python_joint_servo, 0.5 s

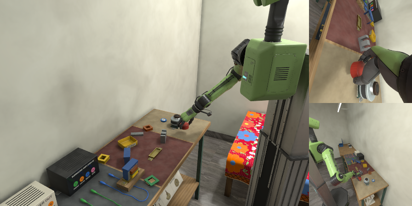R joints -43 51 105 -27 17, 285 -437 62, 9 -45 -89, 94 35 -8, 53, tips 16 12 125, 24 80 126, 6 80 125, -10 43 56. Torso joints 833. Camera 623 892 816, -9 -91 -40, -99 11 -1
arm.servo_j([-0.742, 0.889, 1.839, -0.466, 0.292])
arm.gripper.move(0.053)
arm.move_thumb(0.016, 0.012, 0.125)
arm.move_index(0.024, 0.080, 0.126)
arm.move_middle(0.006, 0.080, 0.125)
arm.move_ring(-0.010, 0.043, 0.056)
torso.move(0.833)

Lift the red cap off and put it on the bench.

arm.servo_j([-0.649, 0.703, 1.672, -0.303, 0.100])
arm.gripper.move(0.038)
arm.move_thumb(0.016, 0.025, 0.124)
arm.move_index(0.024, 0.074, 0.125)
arm.move_middle(0.006, 0.073, 0.124)
